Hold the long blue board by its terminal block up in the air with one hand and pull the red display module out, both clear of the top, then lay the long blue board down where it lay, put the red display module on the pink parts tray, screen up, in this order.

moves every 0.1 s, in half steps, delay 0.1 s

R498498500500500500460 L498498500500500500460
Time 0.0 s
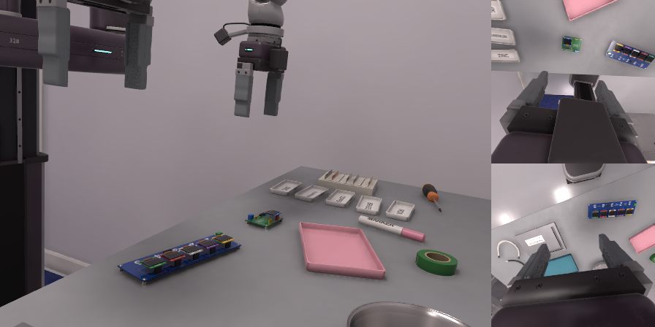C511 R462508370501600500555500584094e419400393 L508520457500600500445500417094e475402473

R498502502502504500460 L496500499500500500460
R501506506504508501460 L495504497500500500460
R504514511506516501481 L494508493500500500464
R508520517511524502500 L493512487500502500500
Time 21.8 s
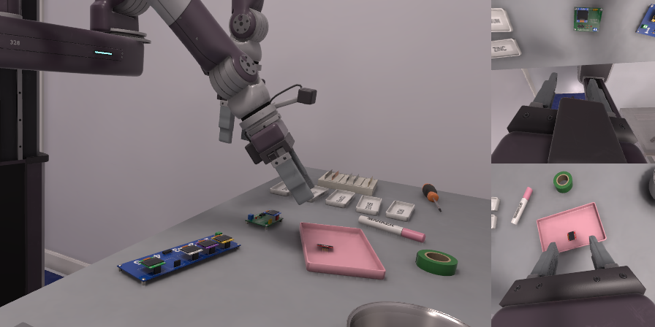C511 R531548426560579490484500401060e442459424 L499536475498600503436501423060e483410479

hold
hold
hold
hold
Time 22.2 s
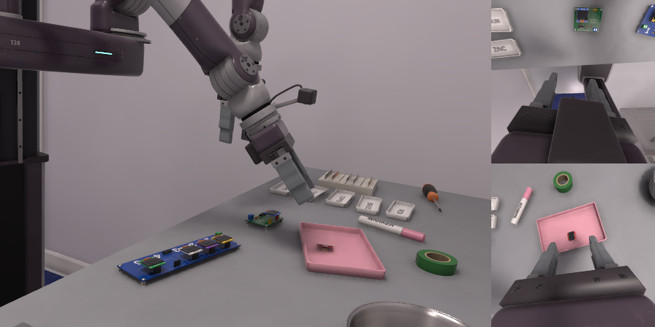C511 R531548426560579490484500401060e442459424 L499536475498600503436501423060e483410479

done
